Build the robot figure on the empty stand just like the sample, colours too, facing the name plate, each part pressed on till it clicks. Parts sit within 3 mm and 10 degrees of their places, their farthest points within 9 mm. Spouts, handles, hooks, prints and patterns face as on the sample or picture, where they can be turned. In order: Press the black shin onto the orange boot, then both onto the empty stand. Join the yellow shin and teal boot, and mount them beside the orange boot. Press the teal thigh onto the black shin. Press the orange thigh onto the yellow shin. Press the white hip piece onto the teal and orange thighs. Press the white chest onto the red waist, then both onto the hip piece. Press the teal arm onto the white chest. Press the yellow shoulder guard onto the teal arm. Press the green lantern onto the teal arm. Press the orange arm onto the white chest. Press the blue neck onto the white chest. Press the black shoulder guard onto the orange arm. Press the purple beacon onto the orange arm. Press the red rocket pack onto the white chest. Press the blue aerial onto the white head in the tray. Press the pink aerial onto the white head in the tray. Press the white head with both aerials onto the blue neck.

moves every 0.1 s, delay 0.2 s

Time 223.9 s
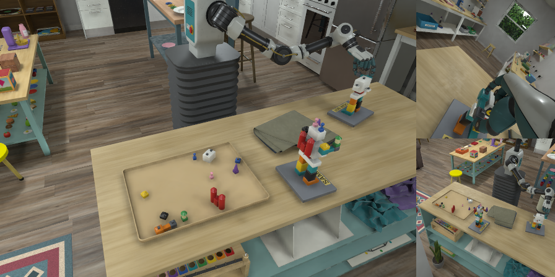C538 R690650575516597482558477422039t516513624i516588625m506545562r490543556l478542551e593636602

R498496500
R498496501
hold
hold
hold
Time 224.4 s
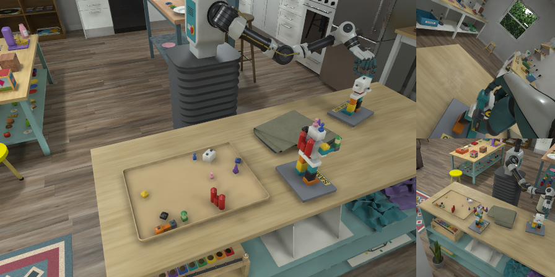C538 R690649575513598483558479421040t515511624i516587625m506545562r490543556l478542551e593635602

hold
hold
Rt502521497i501479498
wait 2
Rt500510499i500489500
Rt499500500i500499500
Rt500498500i500502500
R498497501t500496500i500504500
Rt500491500i500508500m500499503r500499502l500499501
Ri500507500m500499507r500500504l501498505
Ri500502500m500499509r500499505l500499503
Rm500499507r501497505l501498505
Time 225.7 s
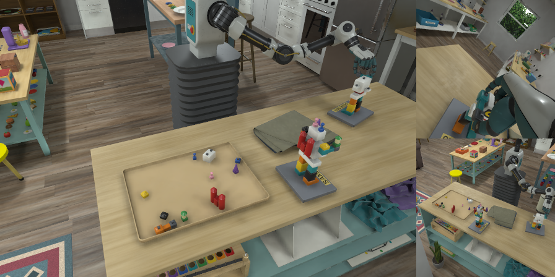C538 R690649575514598483558478421049t515504625i515593625m506544564r490543557l478542551e593635602

Rm500500505r500497504l500500503
Rr500498503
R499493501r500500502l500500502
R499484501m500500501r500500502
R499471501
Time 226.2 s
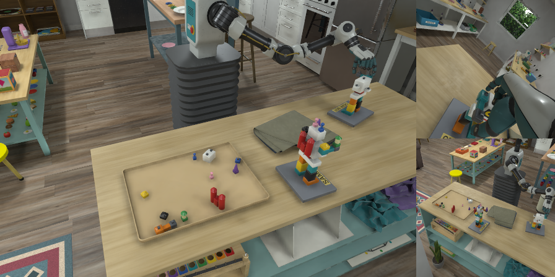C538 R690649575513598483558479421053t515501625i515593625m506543573r490540564l478540557e593634602

R499459501r500500502l501500501
R499449501r500501501
R499443501
R494451496501502500500l500499501
R487468487504506500500
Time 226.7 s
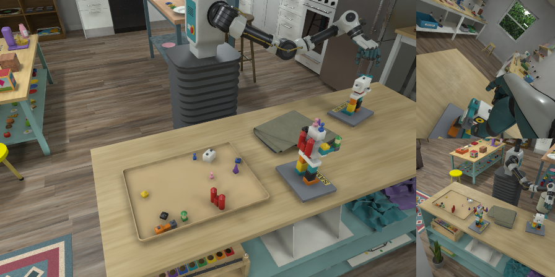C538 R691632575514598483558479421053t515501625i515593625m506543574r490540566l479540559e598624604

R479495479506509500500
R474521475506510500500
R470538475506510501500
R467543477506510501500
R465541479505510501500
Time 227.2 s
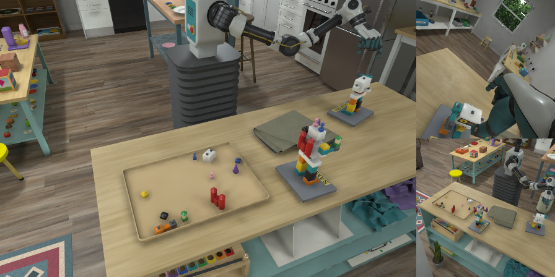C538 R682627567512599489548485413053t515501625i515593625m506543574r490540566l478539560e596629595

R462540481503509501500
R461535484502507502500
R461532487502505503500
R464527491502504503500
R468522493501503503500
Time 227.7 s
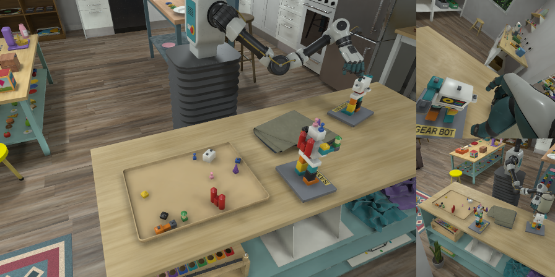C538 R664648557509599494535492407053t515501625i515593625m506543574r490540566l478539560e581645577

R477514496500502502500
R488505499
R496500501500501501500
hold
hold
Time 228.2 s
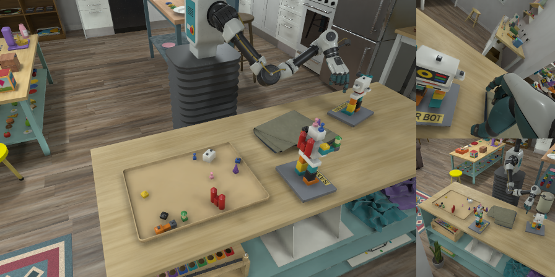C538 R653657555506600495531494405053t515501625i515593625m506543574r490540566l478539560e572649569

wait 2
R499498500
hold
R500499500
hold
R499498500
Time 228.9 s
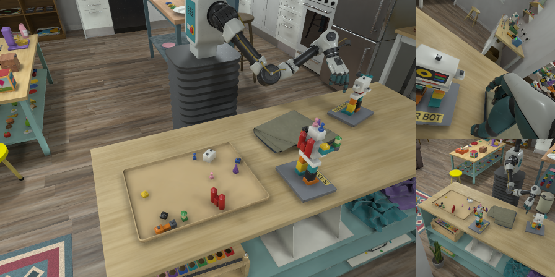C538 R653657554505600495531494405053t515501625i515593625m506543574r490540566l478539560e573648570

hold
hold
B497499495
B493497485
B488494474
B482492465
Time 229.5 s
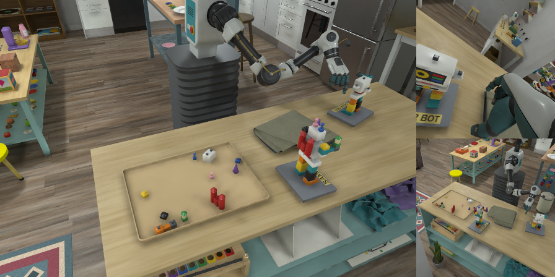C538 R650657549505600495528494404053t515501625i515593625m506543574r490540566l478539560e570648567

B477490455
R497498500 B473489446
B470487439
B466486433
B463485427
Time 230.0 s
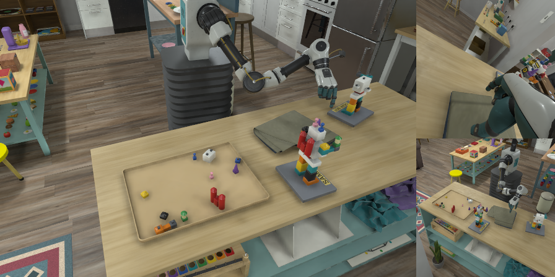C538 R621657515504600494511494401053t515501625i515593625m506543574r490540566l478539560e545648546

B461485423
B461485422
B460484420
B461484422
B461485424
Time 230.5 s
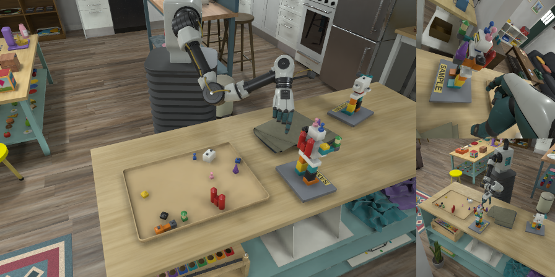C538 R562657472502600494482494402053t515501625i515593625m506543574r490540566l478539560e498648523

B462486426
B466487431
B469487436
B472488444
B477490454
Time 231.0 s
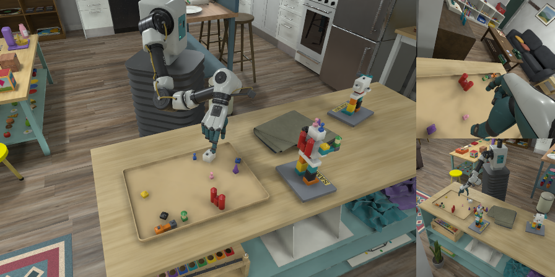C538 R492657447501600493455494411053t515501625i515593625m506543574r490540566l478539560e450649515

B482492463
B487494473
B491496483
B497499493
hold
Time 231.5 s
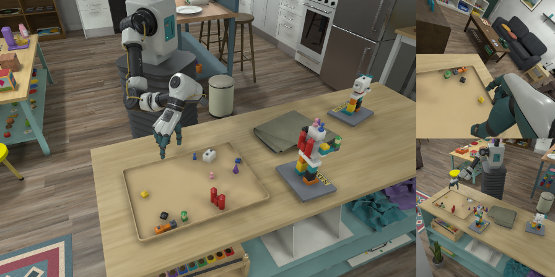C538 R465657444500600493445494416053t515501625i515593625m506543574r490540566l478539560e426649515

hold
hold
hold
hold
hold
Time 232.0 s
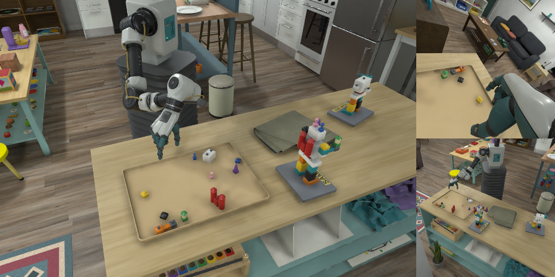C538 R465657443499600493445494417053t515501625i515593625m506543574r490540566l478539560e426648515

hold
hold
R495505497501502500500t500505500i499494500
R489513492501504500500t500511500i499488500
R483521487502505500500t500511500i500488500
R479525484502507500500t500511500i500489500
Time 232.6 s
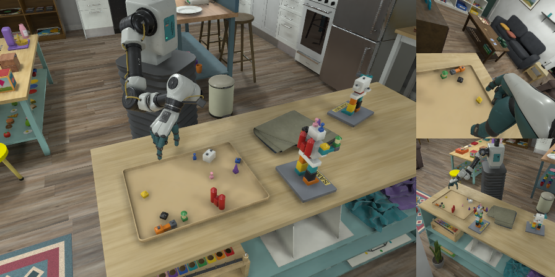C538 R464659442499600494444495417049t515503625i515590626m506543574r490540566l478539560e425648515

R473529482502508500500t500510500i500490500
R469532481502510500500t500509500i500495500
R466532482502510499500t500502500i500496500
R466531485502510499500t500502500
R472528489501509499500i500496499
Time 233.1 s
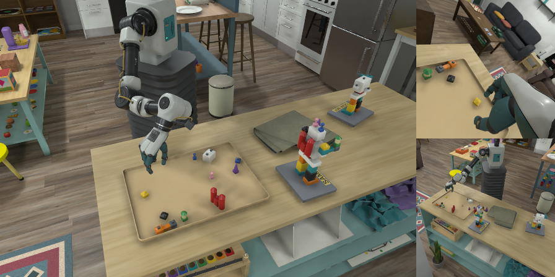C538 R451674433499600498433498426026t515519625i515575626m506543574r490540566l478539560e417646513

R478527493500507500500t501509498i501490498m500500498r500500498l501500498
R488522497t500501500i500499500m500500501r500499500l501500500
R496516500i500502501m500500501r500500501
R500508502r500500501l500500501
Rt500499500
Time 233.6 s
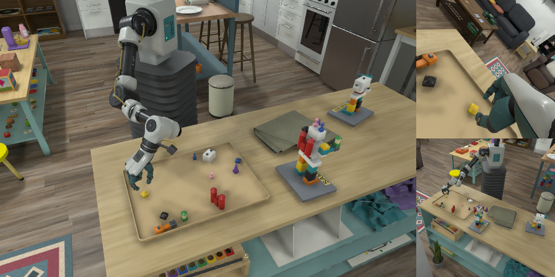C538 R440688429500600500425500434019t515523624i515570625m506543574r490540565l479539559e415647514

hold
hold
R501505501500501500500
R501513502
R501517502
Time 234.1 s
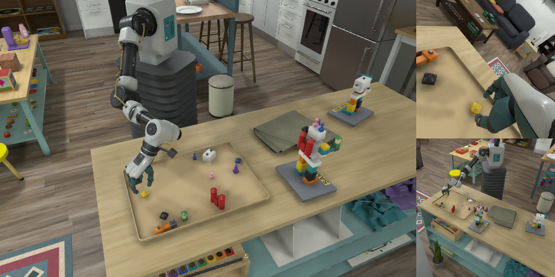C538 R440690429500600500425499434022t515521624i515573626m506543574r490540566l479539560e415647514

R501515502500501500500
R500508502
hold
R499498501
hold
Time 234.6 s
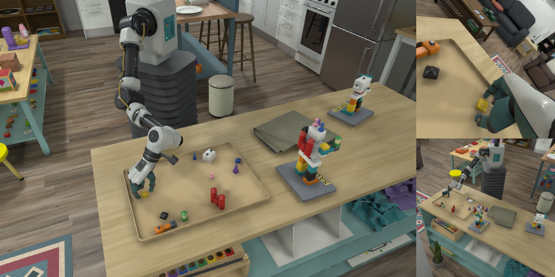C538 R441697429500600500424500435022t515521624i515573626m506543574r490540566l479539560e418649516

R500498501
Rt500505500i500494500
hold
Rt500505500i500494500
Rt500504500i500493500
Rt500504500i500494500
Rt500504500i500493500
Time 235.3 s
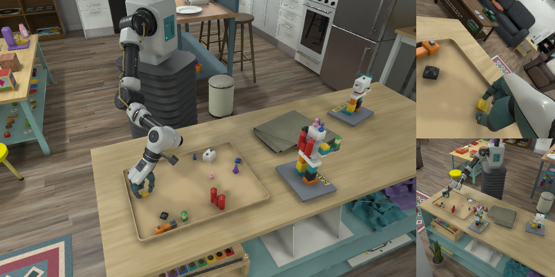C538 R441697429500600500424500435015t515526624i515567626m506543574r490540566l479539560e418649516

Rt500501500i500497499
Rt500506498i501492497m500500499r500500499l500500499
Rt501512497i502487496m500500497r500500497l501500497
Rt501515495i502486495
Rt501515496m500500497r500500497
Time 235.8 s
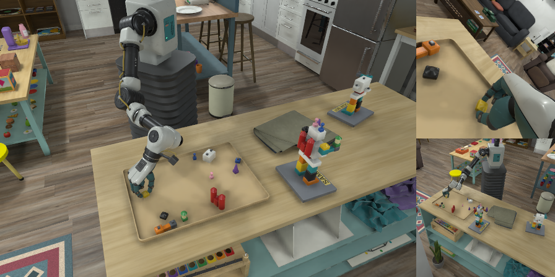C538 R441697429500600500424500435011t515527624i515562625m506543574r490540566l479539559e418649516

Rt501516496i502486496m500500497r500500497l501500497
Rm500500497
Rm500500497r500500497
Rt502514496i503485495m500500497r500500497l500500498
hold
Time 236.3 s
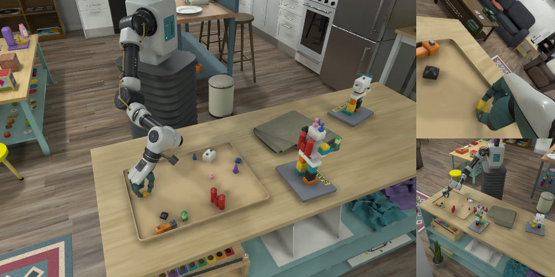C538 R441697429500600500424500435009t515528624i515562626m506544569r490540561l480539555e418649516

Rm500500497r500501497l500501498
hold
Rm500500497l500501499
R500496501
R500489501m500501498r499501499l500501499
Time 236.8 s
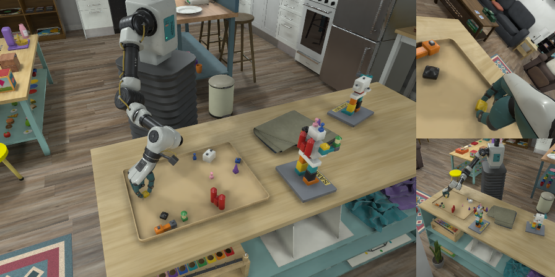C538 R441697429500600500424500435010t515528624i516561626m507544565r491541557l479540552e418649516

R500480501
R502469501
R506460500500498499500r500502499l500501499
R515452497500496499500
R523450496500494500500
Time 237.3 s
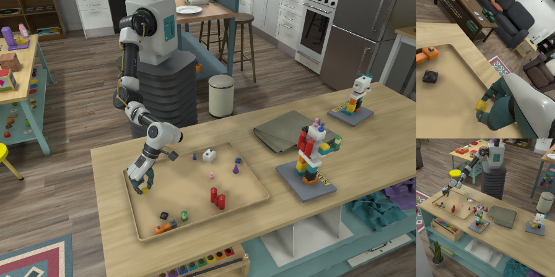C538 R442689429500600500424500435010t515528624i516561626m507545563r490541557l479541551e416646514

R527448495500493500500
R527448496500492501500
R525448498500492500500
R524447499500492500500
R522446500500492500500
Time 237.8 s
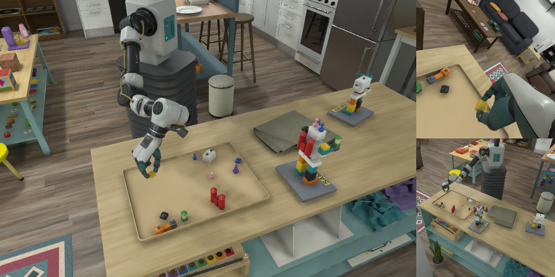C538 R453664426500600500432500427010t515528624i516561626m507545563r490543556l478542551e428640509

R520446502500492500500
R517448504500492500500
R514452504500493500500
R511457505500495500500
R508465505500496500500
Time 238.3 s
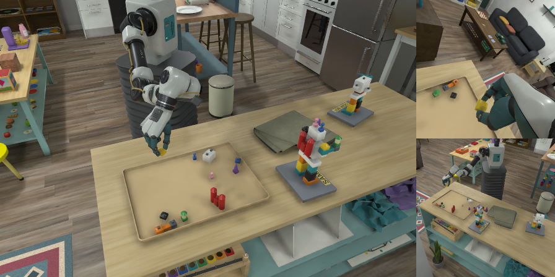C538 R463638426500600500443500418010t515528624i516561626m507545563r490543556l478542551e442629505

R504478504
R501491502500499500500
hold
hold
Rt503515496i501486495
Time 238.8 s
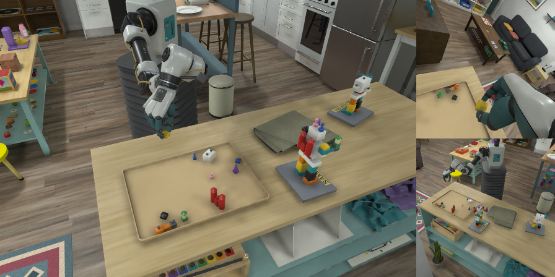C538 R466627427500600501447500415010t515528624i516561626m507545563r490543556l478542551e446625505

B501501503
B505503513
B511506528
B517509542
B522511553
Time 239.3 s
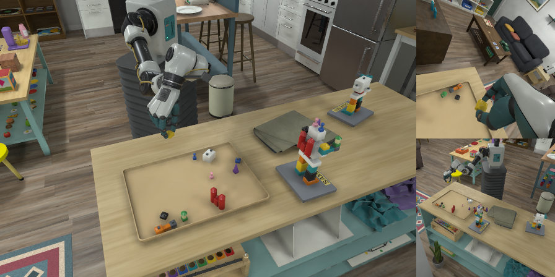C538 R476627428500600500450501413010t517528624i515561626m507545563r490543556l478542551e453625505

B526514562
B528516569
B528516572
B528516572
Rt500515496 B527516569
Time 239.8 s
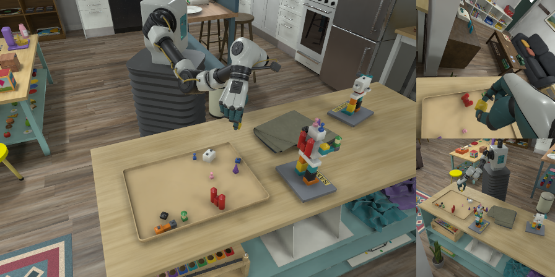C538 R537627444499600500472500404010t517528624i515561626m507545563r490543556l478542551e496625513

B525514564
B521512555
B517509543
B512506529
B507503516
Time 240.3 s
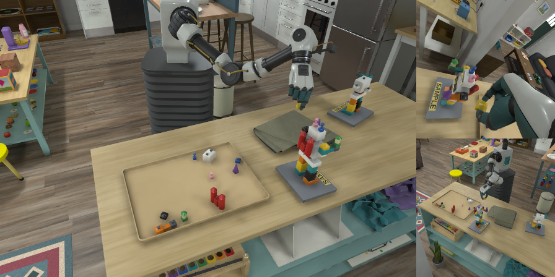C538 R590627472499600500495500400010t516528624i515561626m507545563r490543556l478542551e532625528

B503501509
B506499513
B512499527
B519499542
B525500554
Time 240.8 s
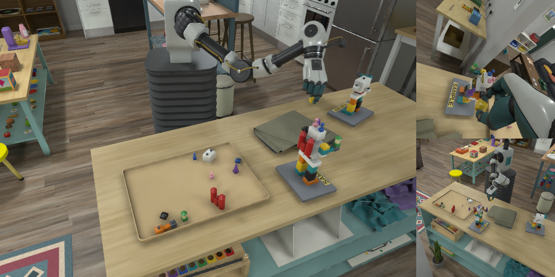C538 R600626479500600500501500400010t516528624i515561626m507545563r490543556l478542551e543625534

B529500563
B532500570
B533500572
B533500572
B531500570
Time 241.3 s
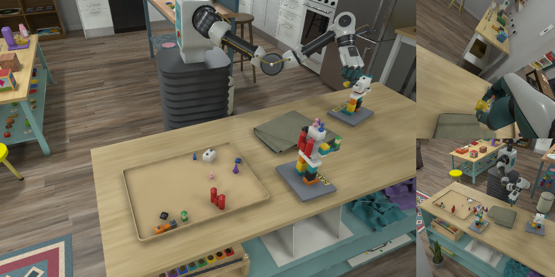C538 R649627516499600500525500403010t516528624i515561626m507545563r490543556l478542551e578625555

B528500564
Rt499515496 B525500556
B520500545
B514500532
B508499518
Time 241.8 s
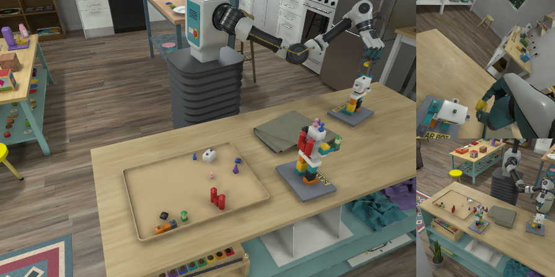C538 R684627560499600500546500411010t515528624i515562626m507545563r490543556l478542551e606625582

hold
hold
Rt502514496
hold
hold
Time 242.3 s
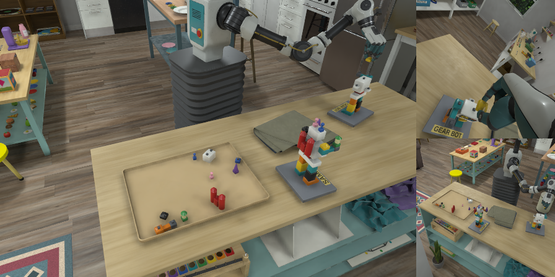C538 R687627566500600500549500413010t514528624i515562626m507545563r490543556l478542551e609625585

hold
hold
hold
hold
hold
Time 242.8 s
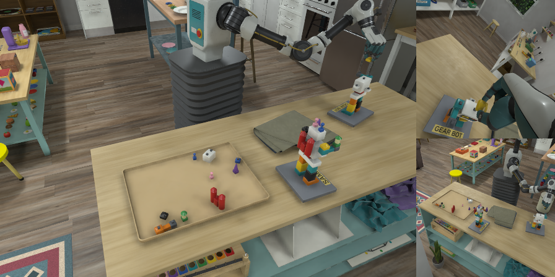C538 R687627567499600500549500413010t514528624i515562626m507545563r490543556l478542551e610625586

Rt503515496
R502501501500499500500
R509506502500497500500
R515513503499495500500
R519521505499493500500
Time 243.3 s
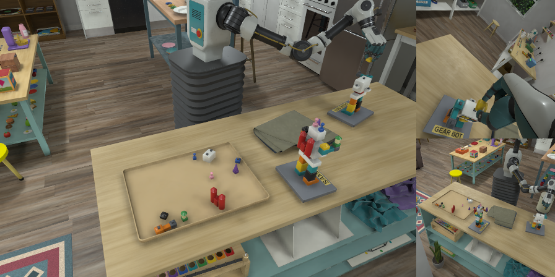C538 R690629567499600500551500414010t516528624i515561626m507545563r490543556l478542551e610624586

R516526504499494500500
R507524503
R500517501
hold
hold
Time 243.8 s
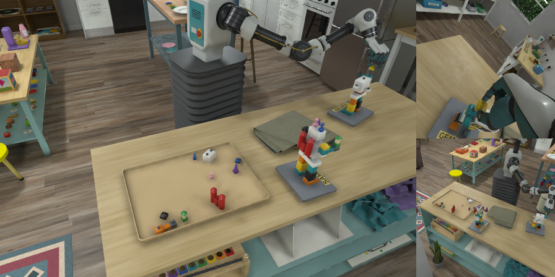C538 R696640568499600499557500418010t516528624i515561626m507545563r490543556l478542551e609627588

hold
hold
R498501501500497500500
R498504502500495499500
R498503501
R498501500
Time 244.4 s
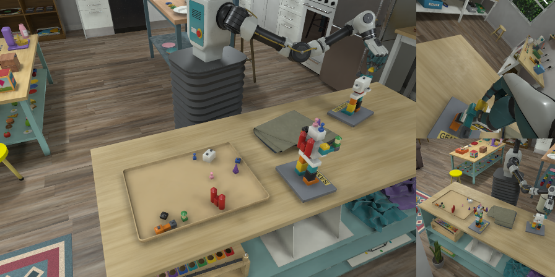C538 R695641568499600499559499420010t516528624i515561626m507545563r490543556l478542551e608629587

R498501500
R498503501
R498504501
R498504500t500515496
R498504500
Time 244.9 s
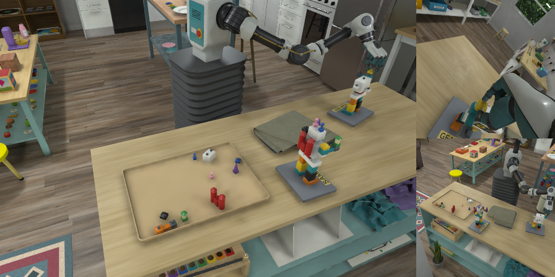C538 R695643568500600499560499420010t516528624i515561626m507545563r490543556l478542551e607630586

R499503500
hold
hold
hold
Rt501511497i502489497
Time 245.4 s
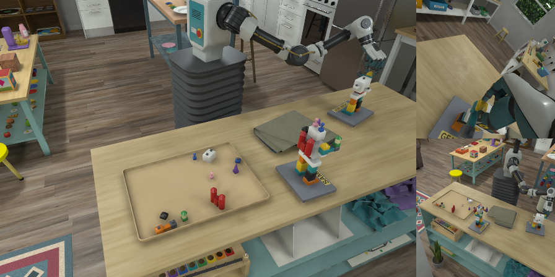C538 R695646568500600499560499420010t514528624i515561626m507545563r490543556l478542551e607631586

Rt500504499i500496499
Rt500499500i500501500
Rt500497500i500503500
Rt500495500i500505500
hold
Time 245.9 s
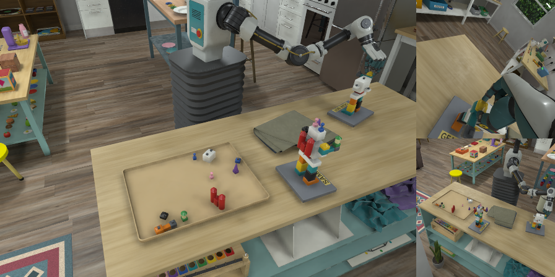C538 R695646568500600499560499420013t514526624i515564626m507545563r490543556l478542551e607631586

Rt500499500i499504500m500500502r500499502l500499501
Rt501501500m500499506r500497503l501498505
Rt501502500m500500506r500498506l500499504
Rm500498505r500499504l501498504
Rm500498504l500499504
